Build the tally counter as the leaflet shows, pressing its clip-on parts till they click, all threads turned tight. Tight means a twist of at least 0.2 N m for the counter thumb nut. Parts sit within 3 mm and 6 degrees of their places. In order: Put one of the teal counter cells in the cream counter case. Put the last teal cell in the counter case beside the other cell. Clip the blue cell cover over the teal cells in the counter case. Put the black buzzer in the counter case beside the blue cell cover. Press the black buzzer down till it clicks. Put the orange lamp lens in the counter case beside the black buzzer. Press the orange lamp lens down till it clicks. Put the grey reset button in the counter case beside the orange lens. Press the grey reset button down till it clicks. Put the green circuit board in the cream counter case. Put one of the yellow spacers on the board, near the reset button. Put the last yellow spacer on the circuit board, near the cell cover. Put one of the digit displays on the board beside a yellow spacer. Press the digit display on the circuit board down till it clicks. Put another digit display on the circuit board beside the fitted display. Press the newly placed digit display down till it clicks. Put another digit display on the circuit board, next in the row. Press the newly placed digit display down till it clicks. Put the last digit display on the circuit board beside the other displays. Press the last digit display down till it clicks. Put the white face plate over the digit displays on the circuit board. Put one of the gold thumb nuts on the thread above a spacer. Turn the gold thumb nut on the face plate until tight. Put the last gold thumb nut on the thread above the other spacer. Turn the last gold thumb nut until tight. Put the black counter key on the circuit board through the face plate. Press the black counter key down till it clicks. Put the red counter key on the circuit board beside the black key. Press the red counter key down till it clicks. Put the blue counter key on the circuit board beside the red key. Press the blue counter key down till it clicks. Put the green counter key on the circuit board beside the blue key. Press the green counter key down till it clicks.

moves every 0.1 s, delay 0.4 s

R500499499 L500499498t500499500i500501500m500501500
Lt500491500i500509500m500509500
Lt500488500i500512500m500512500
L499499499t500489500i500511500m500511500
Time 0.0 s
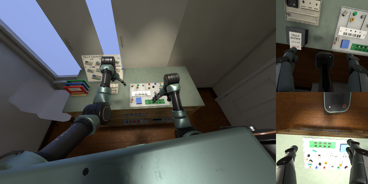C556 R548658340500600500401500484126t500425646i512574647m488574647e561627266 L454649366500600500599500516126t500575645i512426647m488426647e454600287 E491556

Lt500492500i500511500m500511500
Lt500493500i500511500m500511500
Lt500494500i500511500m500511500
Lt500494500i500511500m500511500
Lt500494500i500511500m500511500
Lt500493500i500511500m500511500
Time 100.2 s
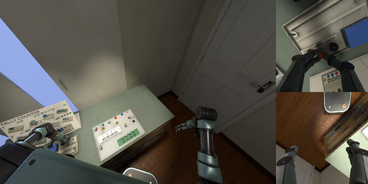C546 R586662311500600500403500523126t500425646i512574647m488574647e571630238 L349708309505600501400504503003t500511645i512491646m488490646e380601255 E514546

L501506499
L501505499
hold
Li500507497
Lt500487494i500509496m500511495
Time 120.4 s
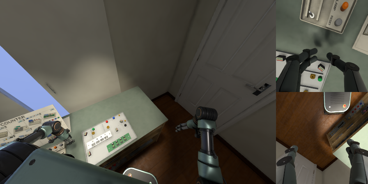C546 R586662311500600500403500523126t500425646i512574647m488574647e569630238 L362701310501600498432502574023t500521645i512480647m488480647e373593249 E514546

L521500500500483500500t500514500i500486500m500486500
L534501499500472500500
L544502499500464500500t500506500i500493500m500493500
L550502499500459500500
L554503500500456500500
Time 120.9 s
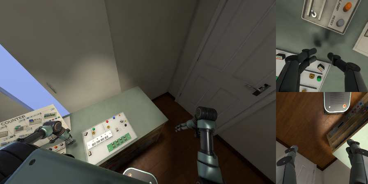C546 R586662311500600500403500523126t500425646i512574647m488574647e571630238 L367701310502600498424502565038t500528646i512473647m488473647e374594249 E514546

L556503500500456500500
L559503500500455500500
L561503500500452500500
L563503501500450500500
L564503500501450499500
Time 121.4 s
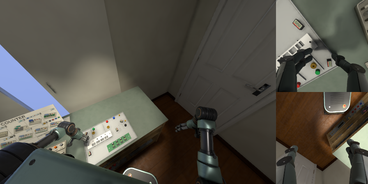C546 R586662311500600500403500523126t500425646i512574647m488574647e571630238 L392703311502600500400502500050t500534646i512467647m488467647e381603244 E514546

L565503500501449499500
L564504500500449500500
L566504501500449500500
L563504500500450500500
L557503500500449500500
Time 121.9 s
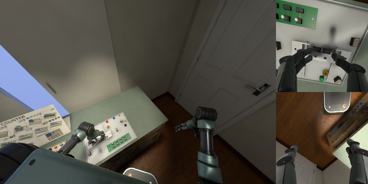C546 R586662311500600500403500523126t500425646i512574647m488574647e570630238 L424705311502600502435503424050t500534646i512467647m488467647e403621237 E514546

L547502499500452500500
L537502500500458500500
L527502499500467500500
L517501500500478500500
L509500499500488500500
